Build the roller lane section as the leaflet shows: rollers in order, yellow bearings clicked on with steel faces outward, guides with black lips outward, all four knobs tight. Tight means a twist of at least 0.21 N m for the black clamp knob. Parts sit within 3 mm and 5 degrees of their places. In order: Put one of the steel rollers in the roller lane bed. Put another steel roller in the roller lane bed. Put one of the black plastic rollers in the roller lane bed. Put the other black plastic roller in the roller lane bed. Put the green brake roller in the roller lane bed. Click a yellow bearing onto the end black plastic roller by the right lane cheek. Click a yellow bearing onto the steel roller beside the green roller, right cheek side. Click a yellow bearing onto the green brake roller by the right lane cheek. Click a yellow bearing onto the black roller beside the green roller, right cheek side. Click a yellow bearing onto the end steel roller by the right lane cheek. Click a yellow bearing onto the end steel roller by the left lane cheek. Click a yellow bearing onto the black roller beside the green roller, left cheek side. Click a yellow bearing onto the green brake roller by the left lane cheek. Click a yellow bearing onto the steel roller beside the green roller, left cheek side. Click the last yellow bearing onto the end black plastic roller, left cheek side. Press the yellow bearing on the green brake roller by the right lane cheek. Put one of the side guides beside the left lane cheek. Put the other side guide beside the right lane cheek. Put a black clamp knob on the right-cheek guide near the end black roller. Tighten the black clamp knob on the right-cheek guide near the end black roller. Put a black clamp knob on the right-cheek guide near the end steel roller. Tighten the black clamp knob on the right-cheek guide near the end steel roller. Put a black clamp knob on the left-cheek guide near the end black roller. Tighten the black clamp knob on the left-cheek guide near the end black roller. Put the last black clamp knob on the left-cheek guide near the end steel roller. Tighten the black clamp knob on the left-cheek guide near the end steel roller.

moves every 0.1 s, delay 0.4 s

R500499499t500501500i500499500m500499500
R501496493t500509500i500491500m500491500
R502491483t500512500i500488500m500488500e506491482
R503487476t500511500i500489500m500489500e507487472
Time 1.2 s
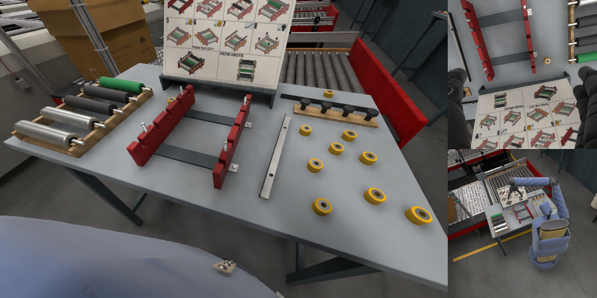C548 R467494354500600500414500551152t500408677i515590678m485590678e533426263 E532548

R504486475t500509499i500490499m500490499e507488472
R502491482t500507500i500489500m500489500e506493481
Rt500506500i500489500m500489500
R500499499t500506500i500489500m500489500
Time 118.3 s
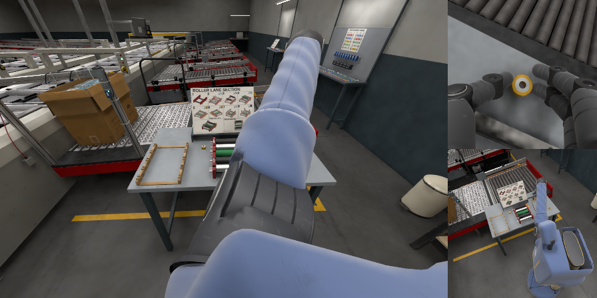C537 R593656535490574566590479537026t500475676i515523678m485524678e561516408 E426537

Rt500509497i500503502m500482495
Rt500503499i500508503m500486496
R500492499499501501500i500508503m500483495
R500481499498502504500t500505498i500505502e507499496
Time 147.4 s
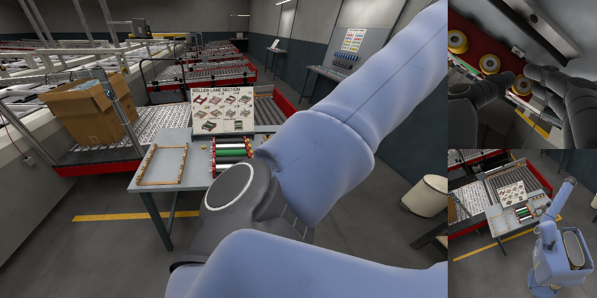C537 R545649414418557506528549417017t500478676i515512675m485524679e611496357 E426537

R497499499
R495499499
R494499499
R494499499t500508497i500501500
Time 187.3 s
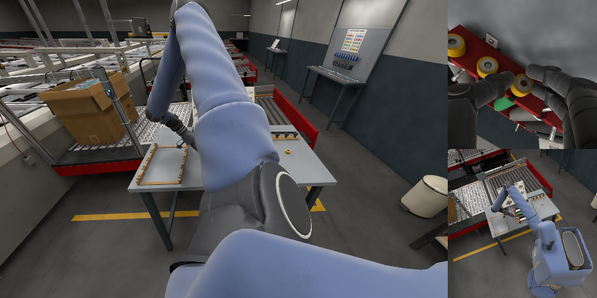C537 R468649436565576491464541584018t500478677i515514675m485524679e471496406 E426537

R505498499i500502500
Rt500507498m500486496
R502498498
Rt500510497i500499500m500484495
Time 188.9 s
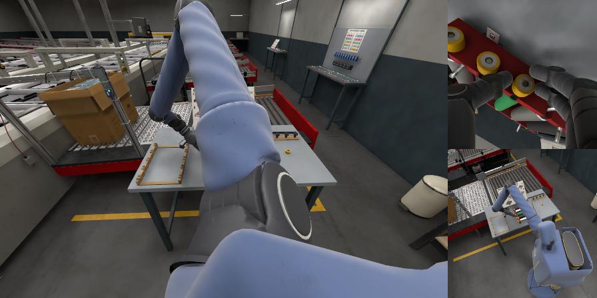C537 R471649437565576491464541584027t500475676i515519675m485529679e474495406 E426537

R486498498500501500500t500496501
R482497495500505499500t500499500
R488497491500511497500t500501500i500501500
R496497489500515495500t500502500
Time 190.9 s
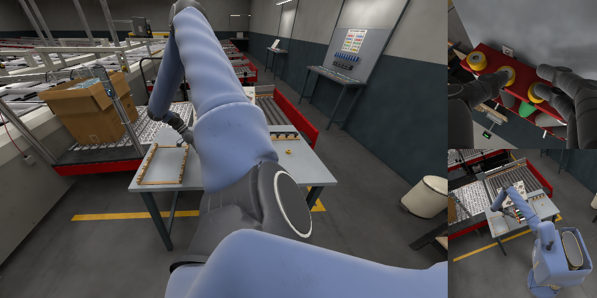C537 R468647431565571474490543590039t500468677i515530678m485530677e470498406 E426537

R548462508479476507500m500499499e507470485
R558474511478475507500e510480491
R564486513477474507500e511488495
R565494514476473508500e509494498
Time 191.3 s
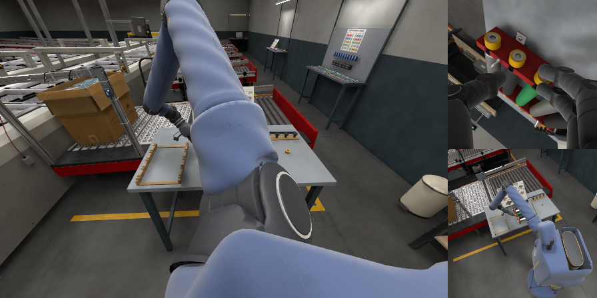C537 R468634432566570473473555579043t500466677i515532678m485533679e467492402 E426537

R564497513475473508500e506497500
R564498512475472508500e504500502
R565498512474471508500e503502502
R566498512474471508500e502504503
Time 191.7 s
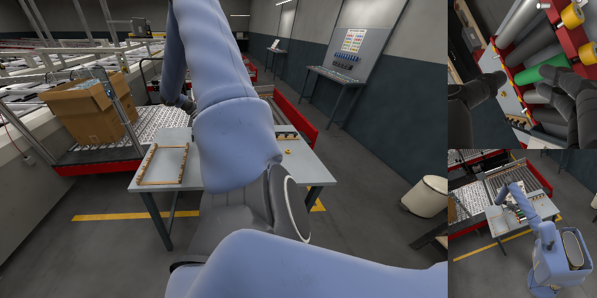C537 R493625438568569475442571541043t500466677i515532678m485532678e473479397 E426537

R566498513474471508500e501506505
R565498513474471508500e500509507
R564499512474472507500e499512508
R565498512474472507500e499515510
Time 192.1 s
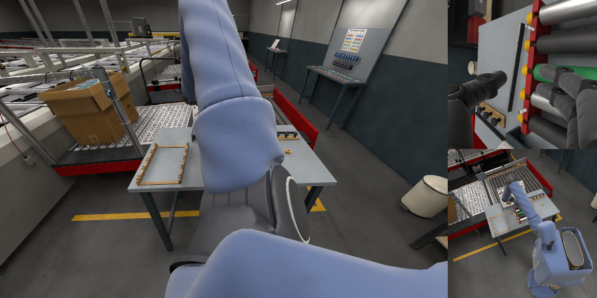C537 R517625443569568476429570493043t500466677i515532678m485532678e478476396 E426537

R564499513475473507500e501518512
R565502513475473507500e503522515
R564509512475474506500e505529519
R560519511477475506500e508537524
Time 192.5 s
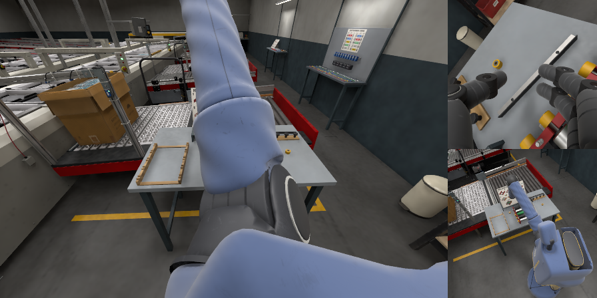C537 R544625449571566477436547439043t500466677i515532678m485532678e479478397 E426537

R553531510478477505500
R546541508479478505500
R534541505484483504500
R521533501491489502500
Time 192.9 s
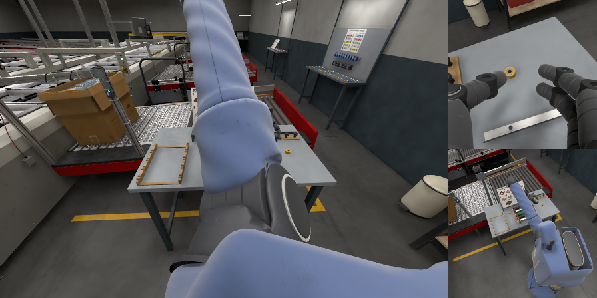C537 R571627456573565479464511407043t500466677i515532678m485532678e480485402 E426537

R509520498496494501500
R503508498
hold
hold
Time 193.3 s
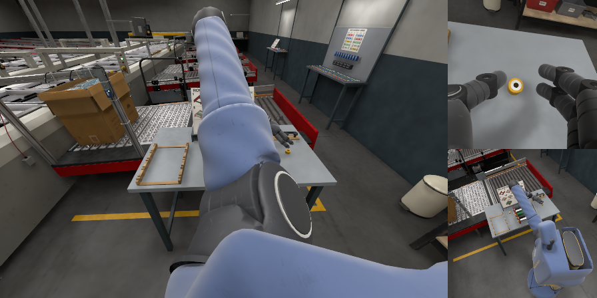C537 R592645460575564481494477403043t500466677i515532678m485532678e484502411 E426537

hold
hold
hold
R500499500
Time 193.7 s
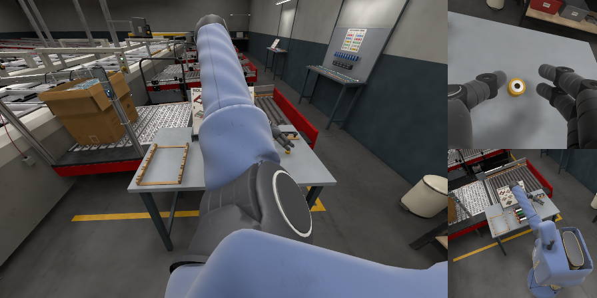C537 R593649460575564482498475403043t500466677i515532678m485532678e485507414 E426537

hold
hold
hold
R503507498t500501500i500499500m500499500
R506515498
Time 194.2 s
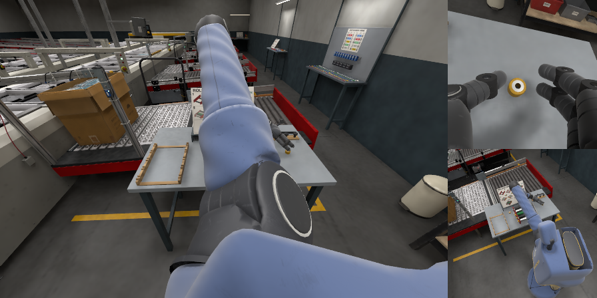C537 R593649460575564482498475403043t500466677i515532678m485532678e485507414 E426537

R506519498500500501500
R504517498t500501500
R502509498
hold
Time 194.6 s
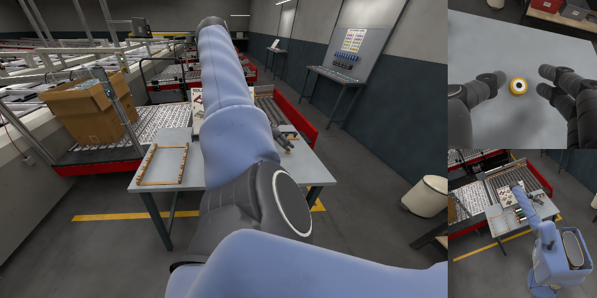C537 R593651460575564482498475403043t500466677i515532678m485532678e486508415 E426537

R500501498t500504500i500495500m500494499
hold
Rm500494500
Rt500504500i500495500m500496500
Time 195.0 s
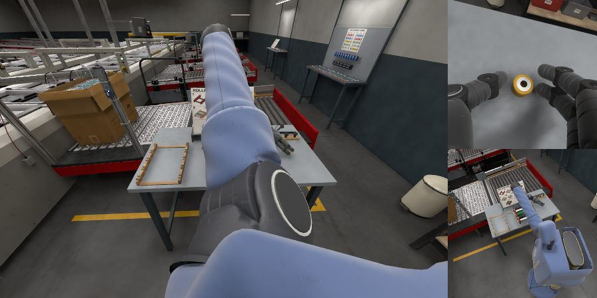C537 R595657460575564482498476403040t500468676i515531678m485531678e489513416 E426537

Rt500504500i500496500m500496500
Ri500496500
Rt500506498i500495498m500494498
Rt500517493i500488495m500486495
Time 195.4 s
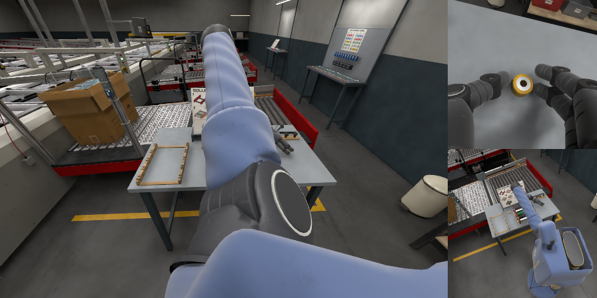C537 R595657460575564483498476403031t500472676i515527678m485526678e489513417 E426537

Rt500525489i500482493m500479492
Rt500518493i500489496m500483494
Rt500510497i500498500m500483495
Rt500501501i500508504m500487497
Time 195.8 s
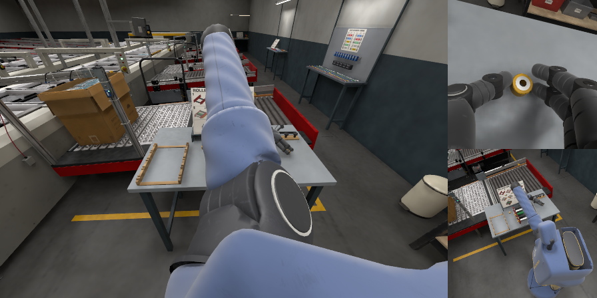C537 R595657460575564483498476403024t500475676i515521677m485524678e489513417 E426537

Rt500500501i500509504m500488497
Rt500500501i500507503m500487497
Ri500505502m500492498
R500492499502501500500t500505498i500501500m500489497
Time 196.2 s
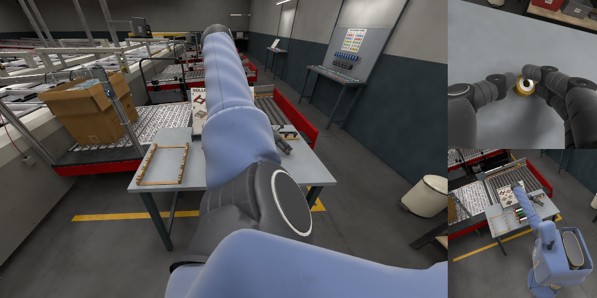C537 R595658460574564482498475403015t500481674i515509673m485527678e489513417 E426537

R499480499504502499500t500511495i500495498m500486495e495493497
R490465499509507498500t500511496i500496498m500487496e491480491
R476453497515512497500t500511496i500495498m500485495e490466485
R465447497519516497500t500512496i500496499m500483495e489458480
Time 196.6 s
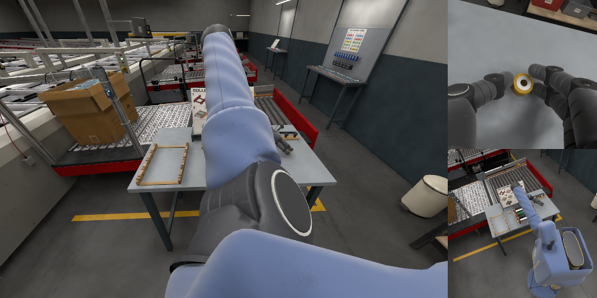C537 R595657460574564482498476403022t500477676i515518677m485524678e489513417 E426537

R460447497521519496500t500515495i500495499m500481494
R454453498523521496500t500517493i500494498m500479492
R449462497523522496500t500519492i500493497m500475490
R442472497524523496500t500521491i500493497m500472489e491479484
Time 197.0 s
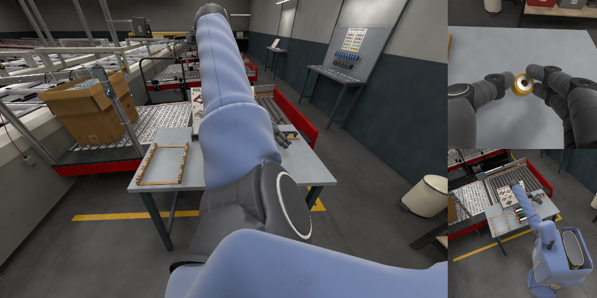C537 R588642459574565484485492401018t500478675i515513675m485525678e486501411 E426537

R438483497524524495500t500523490i500493497m500470488e489489490
R435492496524524495500t500522490e491496495
R433497496525525495500i500497499m500468487e493500499
R435500496525526496500t500518493i500500501m500471490e506505505
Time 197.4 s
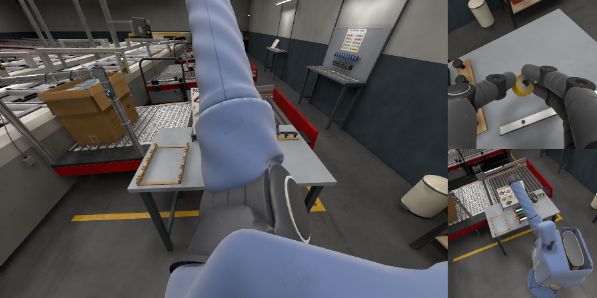C537 R567623458572567485457527414013t500481675i515507672m485526679e482481400 E426537

R434500496526526496500t500516494i500502502m500473490e511508509
R434501495526526496500t500514495i500504502m500474491e502512509
R433500495525526496500t500511496i500504502m500475491e490514508
R432500496525526496500t500509497i500506502m500478492e483517508
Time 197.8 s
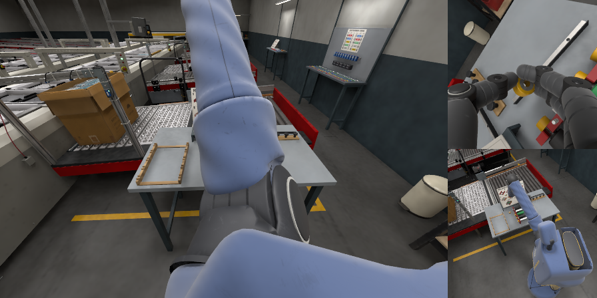C537 R539620457571568485435557449009t500482674i515501670m485527679e479474395 E426537

R434501496524525496500t500507497i500506502m500479493e480518508
R436506496523525497500t500506498i500505502m500480493e478523510
R438515496522525497500m500480493e474528511
R443526496522524497500t500510496i500500501m500478492e468534512
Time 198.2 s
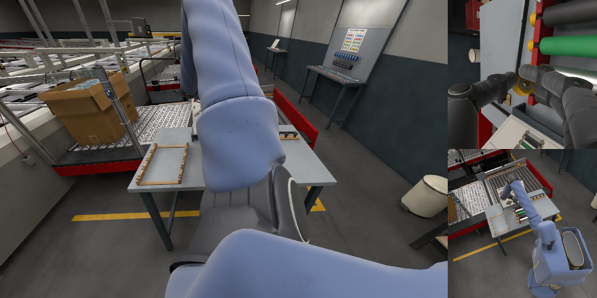C537 R511620455569571486429570501011t500482675i515505672m485527680e481475396 E426537

R448537496521523497500t500513495i500498499m500477492e469541514
R455545497520521498500i500497499e475547517
R461549497519520498500e479550518
R475542498515516499500i500499500e487542516
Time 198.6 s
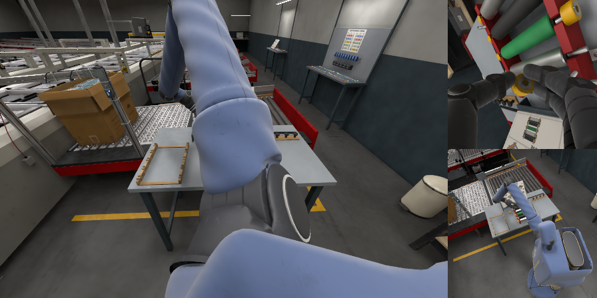C537 R486623454568572486439566544016t500479676i515510674m485526679e472482398 E426537

R496529498509510500500e500528513
R507515498505505501500
Rt500512496i500501500m500478492
Rt500507498i500504502m500482494
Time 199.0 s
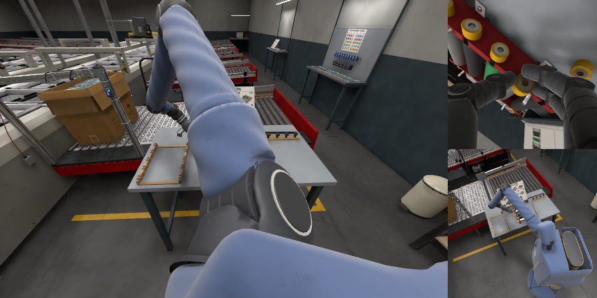C537 R465644452567573486464548580014t500480676i515508674m485525679e461498403 E426537

R500499499t500503500i500507503m500485496
Rt500503499
R502498499500499501500m500486496
R504496497500496503500i500503500m500489496
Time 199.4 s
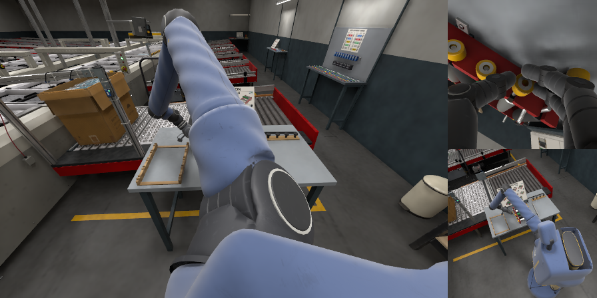C537 R465650452566574487470542585014t500480676i515508674m485525679e462504406 E426537

R504495495500496503500i500502500m500490497
Rt500507498i500501500
R502497498501499500500t500509497i500499499m500488496
R504498500
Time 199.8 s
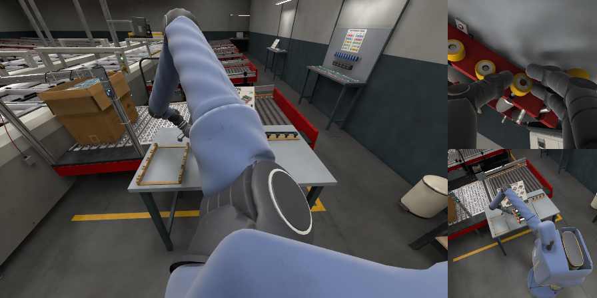C537 R465650452565574487469542585020t500476677i515514677m485523679e463504406 E426537

R506499499500500500500
R507499499t500510497i500499500m500487496
R507498499i500498500
R507498499
